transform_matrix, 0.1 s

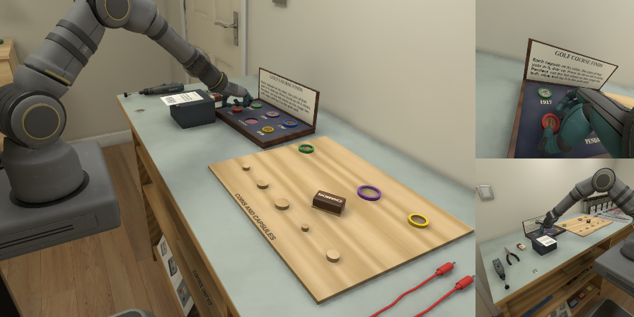R 603 240 33, 20 37 -91, 89 -47 1, 20, tips 14 16 91, 14 62 92, 5 36 62. Base. Camera 145 -716 456, 37 78 -50, 90 -43 0
matrix: 0.419 0.885 0.203 0.603 0.803 -0.465 0.372 0.240 0.424 0.007 -0.906 0.033; gripper: 0.020; thumb: 0.014 0.016 0.091; index: 0.014 0.062 0.092; middle: 0.005 0.036 0.062
base: 0.000 0.000 0.000

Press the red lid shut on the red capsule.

matrix: 0.419 0.885 0.204 0.604 0.803 -0.466 0.373 0.242 0.425 0.007 -0.905 0.032; thumb: 0.014 0.017 0.091
